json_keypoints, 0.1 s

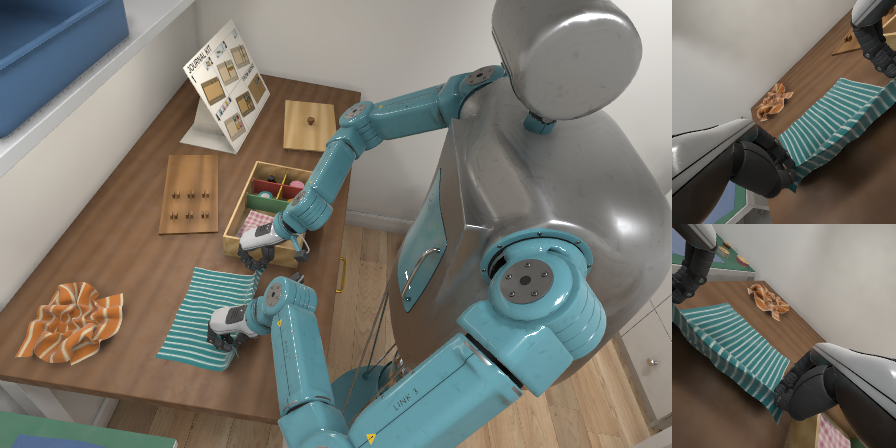R 443 -70 75, 0 0 -100, 100 2 0, 0, tips 12 44 122, 17 54 125, 3 53 123. L 437 127 75, 0 0 -100, -100 -3 0, 0, tips 16 -41 122, 21 -54 125, 4 -53 124. Base. Camera 286 539 853, -1 -72 -70, -98 -13 14
{"right": {"points": [442.4, -70.3, 194.6, 432.7, -70.4, 74.6, 452.7, -69.9, 74.6], "thumb": [12.2, 43.7, 122.0], "index": [17.2, 54.5, 124.5], "middle": [3.3, 53.4, 123.4]}, "left": {"points": [437.1, 127.3, 195.2, 426.7, 126.7, 75.2, 446.7, 127.3, 75.2], "thumb": [16.0, -41.2, 122.4], "index": [20.9, -54.4, 124.6], "middle": [3.9, -53.4, 123.8]}, "base": [0.0, 0.0, 0.000]}

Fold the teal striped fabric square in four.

{"right": {"points": [422.9, -71.2, 176.6, 413.0, -71.4, 56.6, 433.0, -70.9, 56.6], "thumb": [17.8, 62.1, 113.8], "index": [19.3, 38.2, 117.5], "middle": [4.5, 49.8, 121.8]}, "left": {"points": [417.8, 126.9, 177.2, 407.4, 126.4, 57.3, 427.4, 127.0, 57.2], "thumb": [17.6, -61.1, 113.3], "index": [20.2, -40.5, 118.5], "middle": [4.4, -47.6, 120.8]}, "base": [0.0, -0.2, 0.000]}
